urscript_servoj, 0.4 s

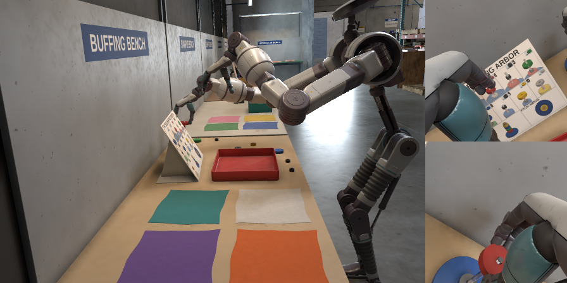R joints 81 15 -35 62 24 -70 23, 1006 -152 172, 6 0 -100, 100 0 6, 46, tips 21 24 153, 29 89 154, 6 90 155. L joints 85 32 -39 106 42 -104 42, 776 151 376, 0 0 -100, -100 0 0, 119, tips 22 14 152, 30 -130 154, 6 -130 154. Torso joints 488. Base. Camera 614 2005 586, 10 -96 -24, -99 -9 -5
servoj([1.4078, 0.2674, -0.6185, 1.0737, 0.4246, -1.2192, 0.4032]) # right
rq_move(157) # right
set_thumb([0.021, 0.024, 0.153]) # right
set_index([0.029, 0.089, 0.154]) # right
set_middle([0.006, 0.090, 0.155]) # right
servoj([1.4769, 0.5579, -0.6727, 1.8436, 0.7247, -1.8217, 0.7365]) # left
rq_move(0) # left
set_thumb([0.022, 0.014, 0.152]) # left
set_index([0.030, -0.130, 0.154]) # left
set_middle([0.006, -0.130, 0.154]) # left
set_torso([0.488])
set_base([0.000, 0.000, 0.0000])

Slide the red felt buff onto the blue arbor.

servoj([1.4086, 0.2678, -0.6172, 1.0758, 0.4250, -1.2215, 0.4030]) # right
rq_move(190) # right
set_thumb([0.022, 0.040, 0.150]) # right
set_index([0.030, 0.080, 0.153]) # right
set_middle([0.007, 0.083, 0.152]) # right
set_base([0.000, 0.000, -0.0001])
